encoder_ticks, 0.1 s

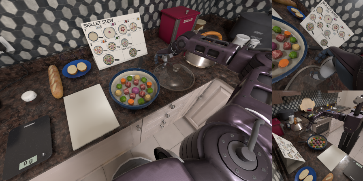R joints 92 83 -97 95 87 -48 5, 492 -415 131, 0 1 -100, 99 14 0, 36, tips 13 15 104, 20 64 105, 5 64 105, -8 34 55, -18 33 50. Torso joints 724. Base. Camera 116 -41 535, 54 -30 -79, -50 -87 0
3097,2990,946,3124,3041,1501,2103,36,13,15,104,20,64,105,5,64,105,-8,34,55,-18,33,50,724,0,0,2048

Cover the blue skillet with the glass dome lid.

3081,3014,966,3016,3153,1488,1922,36,13,15,104,20,64,105,5,64,105,-8,34,55,-17,33,50,724,0,0,2048
